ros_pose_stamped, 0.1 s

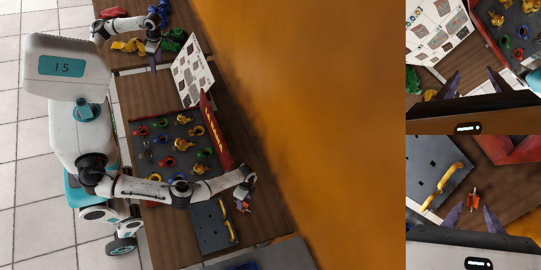R 646 -358 73, 10 -14 -99, 80 60 0, 62. L 400 371 328, 0 0 -100, -50 -87 0, 80. Base. Camera 228 -768 1400, 21 52 -83, 95 -30 6
right_pose: {position: {x: 0.6456, y: -0.3577, z: 0.0727}, orientation: {x: 0.448, y: 0.890, z: -0.038, w: 0.077}}
right_gripper: {position: 0.0623}
left_pose: {position: {x: 0.4000, y: 0.3705, z: 0.3285}, orientation: {x: -0.966, y: 0.259, z: 0.001, w: 0.002}}
left_gripper: {position: 0.0800}
base: {forward: 0.0000, left: 0.0000, turn_left: 0.000}

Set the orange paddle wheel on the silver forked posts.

right_pose: {position: {x: 0.6455, y: -0.3582, z: 0.0667}, orientation: {x: 0.449, y: 0.890, z: -0.038, w: 0.077}}
